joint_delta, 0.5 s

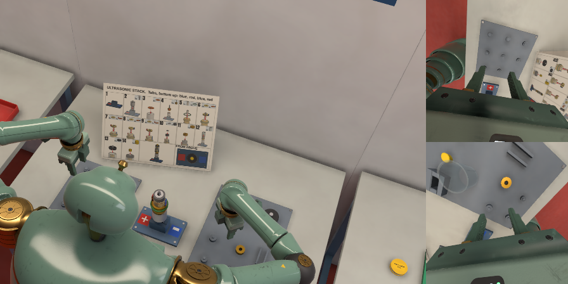R joints 66 53 -74 115 105 -108 -38, 417 -236 125, -1 1 -100, -74 -67 0, 49. L joints 89 64 -84 122 122 -111 3, 403 279 224, 0 0 -100, 100 -2 0, 50. Torso joints 337. Base. Camera -391 -360 1641, 59 15 -79, 33 -94 7

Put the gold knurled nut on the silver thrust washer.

R386550539434383613112500 L500500500500500500501500 B500500500
